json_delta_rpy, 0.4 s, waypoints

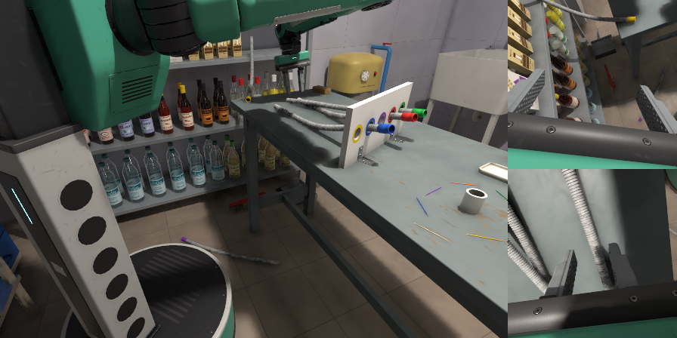R 570 -320 919, -1 -15 -99, -67 74 -11, 39. L 560 345 1221, 58 -45 -68, -81 -43 -40, 110. Camera -357 -623 1148, 77 40 -50, 44 -90 -3

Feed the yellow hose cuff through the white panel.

{"right": {"position": {"x": 90.3, "y": 123.2, "z": -4.0}, "rotation": {"roll": 8.5, "pitch": -9.4, "yaw": -5.2}}, "left": {"position": {"x": -0.4, "y": 0.3, "z": 0.0}, "rotation": {"roll": 0.0, "pitch": -0.1, "yaw": 0.0}}}
